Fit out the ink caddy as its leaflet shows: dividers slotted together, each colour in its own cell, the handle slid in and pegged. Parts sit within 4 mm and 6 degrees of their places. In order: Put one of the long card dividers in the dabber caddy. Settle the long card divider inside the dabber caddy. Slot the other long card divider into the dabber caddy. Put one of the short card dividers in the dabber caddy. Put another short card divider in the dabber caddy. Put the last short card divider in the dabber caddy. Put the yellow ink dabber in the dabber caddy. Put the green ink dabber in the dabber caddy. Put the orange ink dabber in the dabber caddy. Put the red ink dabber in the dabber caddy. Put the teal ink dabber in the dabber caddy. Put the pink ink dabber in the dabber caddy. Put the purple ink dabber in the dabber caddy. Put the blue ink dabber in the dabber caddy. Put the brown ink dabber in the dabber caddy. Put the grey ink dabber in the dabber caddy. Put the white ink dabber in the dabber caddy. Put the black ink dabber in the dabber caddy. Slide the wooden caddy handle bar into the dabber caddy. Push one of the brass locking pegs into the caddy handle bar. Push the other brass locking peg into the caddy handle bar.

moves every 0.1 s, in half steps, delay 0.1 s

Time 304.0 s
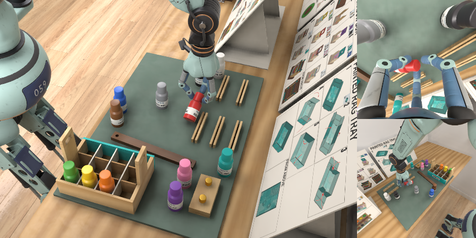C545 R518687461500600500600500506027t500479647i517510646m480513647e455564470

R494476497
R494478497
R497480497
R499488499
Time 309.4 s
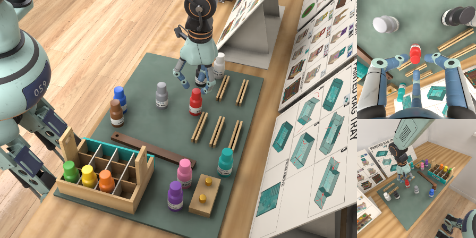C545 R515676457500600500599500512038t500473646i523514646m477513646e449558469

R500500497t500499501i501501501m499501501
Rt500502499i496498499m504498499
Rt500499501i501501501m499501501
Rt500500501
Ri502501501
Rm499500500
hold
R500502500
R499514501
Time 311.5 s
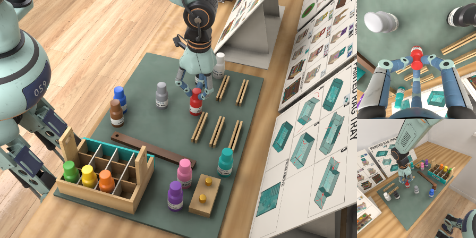C545 R515682456500600500599500513020t500483646i516510646m484510646e452561469

R500438500500498500500t500511495i486491493m514492493
R500412500500496500500i486492493
R500400500500496500500m513492493
R499400499
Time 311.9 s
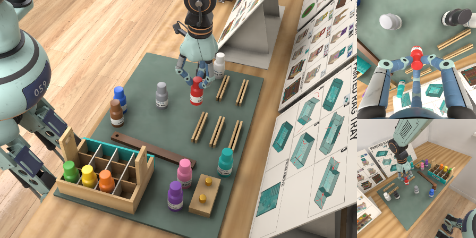C545 R515666456501600500599500515020t500483646i516509646m484510646e444553470

R500398500500496500500
R497400497
R485414475501496501500
R472436450501496501500
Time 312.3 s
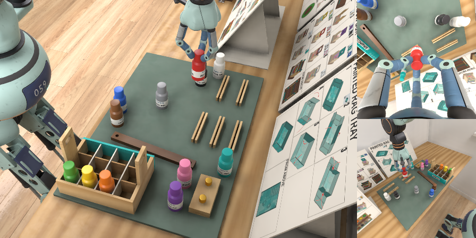C545 R515644455501600500599499517020t500483646i516509646m484510646e436545471

R460466428500496500500
R452490413
R451500409499498501500
R451500409499496501500
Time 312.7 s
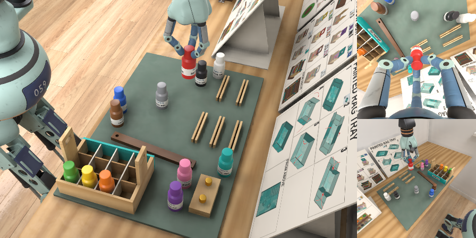C545 R505638439501600501598499519020t500483646i516509646m484509646e429542466

R451500412i487492493m512493494
R449500411499496501500
R448500409
R449502411499498501500
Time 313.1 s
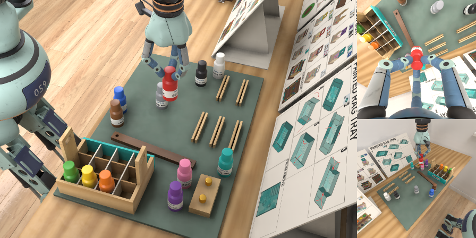C545 R496638422501600501598499522020t500483646i516509646m484510646e426541461

R451502409499498501500
R451500409500496500500
R448500409
R449502411499496501500
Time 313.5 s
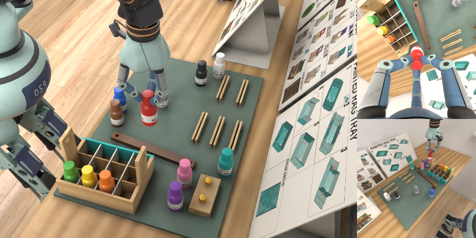C545 R483638400501600501597499525020t500483646i516509646m484510646e423543452

R452512416
R457528422497496500500
R472560450
R488586478499496501500
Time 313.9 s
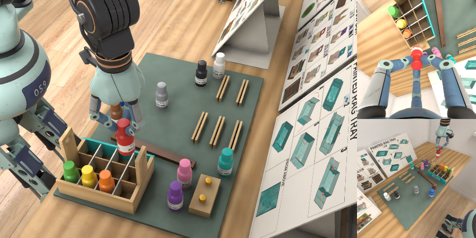C545 R473643382501600501596499527020t500483646i516509646m484510646e423547443

R499598496499496501500
R501594501
R501572501499498499500
R499544501
